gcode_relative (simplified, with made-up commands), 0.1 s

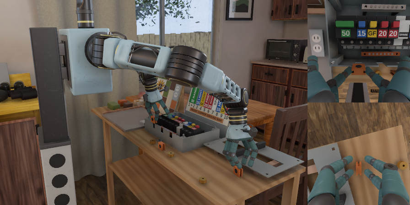R 462 -435 52, -3 -25 -97, -99 12 0, 26, tips 19 -21 131, 19 21 131, -19 21 131, -19 -21 131. L 367 49 94, 20 3 -98, 12 -99 0, 112, tips 19 92 115, 19 -91 116, -19 -22 130, -19 22 131. Base. Camera -147 -1078 497, 39 88 -26, 91 -41 -2

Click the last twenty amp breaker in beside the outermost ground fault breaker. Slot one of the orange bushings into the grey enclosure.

T1 G91 G1 X0.0 Y0.0 Z0.0 A0.0 B0.0 C0.0 S26.1
T2 G91 G1 X0.1 Y0.0 Z-3.1
